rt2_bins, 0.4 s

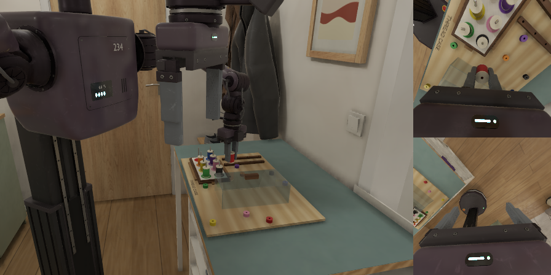R 465 -212 451, 0 0 -100, 0 -100 0, 110. L 315 414 123, 0 0 -100, 42 91 0, 26. Base. Camera 623 -545 559, -37 87 -34, 92 40 1

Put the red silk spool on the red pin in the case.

0 128 128 128 128 128 128 0 65 168 127 128 128 128 255 128 128 128
